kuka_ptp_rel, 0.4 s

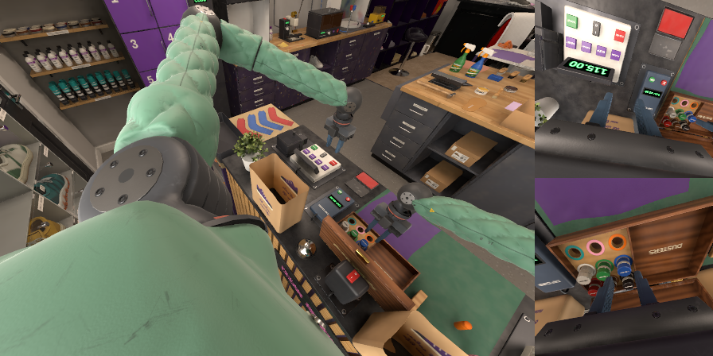R joints 78 18 -108 98 -85 73 79, 606 91 991, -34 1 -94, -3 -100 0, 36. L joints 105 64 -124 110 89 -68 44, 703 429 1133, 0 0 -100, 0 -100 0, 40. Torso joints 939. Base. Head 55 50. Camera 111 68 1694, 36 52 -77, 82 -57 -1

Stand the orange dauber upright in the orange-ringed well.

R: PTP_REL {A1 0.59, A2 7.67, A3 -0.67, A4 3.37, A5 -0.71, A6 0.24, A7 -4.25}
